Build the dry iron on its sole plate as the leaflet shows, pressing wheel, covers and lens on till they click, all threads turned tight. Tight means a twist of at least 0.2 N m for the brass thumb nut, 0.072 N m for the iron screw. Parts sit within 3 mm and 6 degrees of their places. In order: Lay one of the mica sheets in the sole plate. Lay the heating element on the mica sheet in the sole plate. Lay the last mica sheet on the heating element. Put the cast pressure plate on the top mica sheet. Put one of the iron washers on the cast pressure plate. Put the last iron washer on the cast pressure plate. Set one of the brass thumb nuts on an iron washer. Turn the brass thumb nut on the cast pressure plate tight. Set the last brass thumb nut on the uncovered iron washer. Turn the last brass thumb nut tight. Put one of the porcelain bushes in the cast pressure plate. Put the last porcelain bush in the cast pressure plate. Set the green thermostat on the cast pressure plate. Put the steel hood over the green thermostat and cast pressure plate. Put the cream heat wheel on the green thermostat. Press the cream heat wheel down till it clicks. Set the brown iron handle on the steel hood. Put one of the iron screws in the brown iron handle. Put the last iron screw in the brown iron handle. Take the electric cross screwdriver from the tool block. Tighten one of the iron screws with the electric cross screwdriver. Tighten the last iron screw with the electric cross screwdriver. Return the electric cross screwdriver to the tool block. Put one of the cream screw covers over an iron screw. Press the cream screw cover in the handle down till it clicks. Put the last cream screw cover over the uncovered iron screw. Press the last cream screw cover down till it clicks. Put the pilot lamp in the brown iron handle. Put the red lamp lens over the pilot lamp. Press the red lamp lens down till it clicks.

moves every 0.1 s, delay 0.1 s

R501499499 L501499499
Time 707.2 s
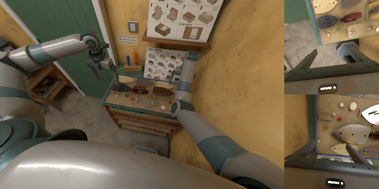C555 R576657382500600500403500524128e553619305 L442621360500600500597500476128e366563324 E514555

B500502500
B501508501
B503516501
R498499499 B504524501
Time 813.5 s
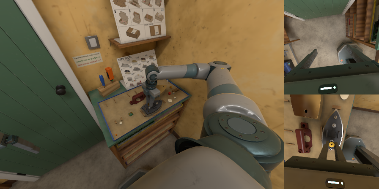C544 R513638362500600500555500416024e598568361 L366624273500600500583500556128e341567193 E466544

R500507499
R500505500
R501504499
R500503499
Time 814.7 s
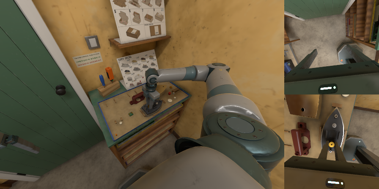C544 R513643362500600500555500416024e598570360 L366624273500600500583500556128e341567193 E466544

R500503499500467500500
R501503499500465500500e498498501
R501502499500464500500
R500502499500470500500
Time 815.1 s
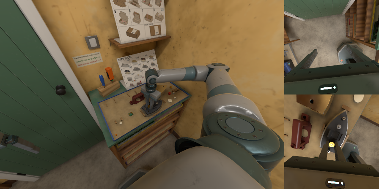C544 R513644362500600500578500437024e597570360 L366624273500600500583500556128e341567193 E466544

R500501500500499500500
R500501500500531500500
R500501500500557501500
R500501500500569500500e500504500
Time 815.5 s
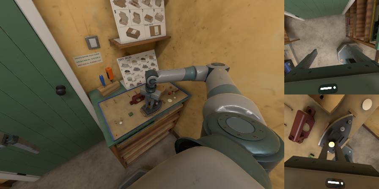C544 R513645362500600500584500445023e597570361 L366624274500600500583500556128e341567193 E466544

R500501500500573500500
R501501500500567500510
R502500500500532500504
R504500501500491500500
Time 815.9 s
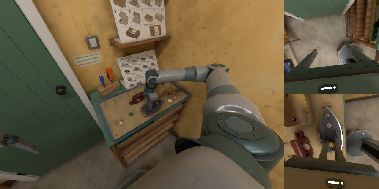C544 R513644362500600500521500402023e597571360 L366624274500600500583500556128e341567193 E466544

R504499501500459500500e502495500
R503499501500445500500e500494501
R500499501501441500500
R499499501500440500500
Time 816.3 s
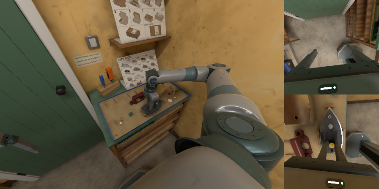C544 R514645362500600500544500410027e598570360 L366624273500600500583500556128e341567193 E466544

R498499500500439501500
R499499500500439500500
R499499500500439500500
R499499499500446500485
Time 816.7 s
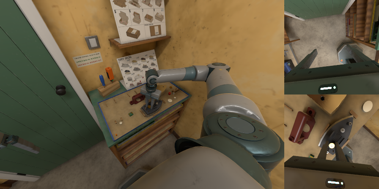C544 R513645363500600500591500460027e598570360 L366624273500600500583500556128e341567193 E466544

R500499499500483500500e498496502
R500499499500524501500
R502499498500557501500
R502499498500570501500
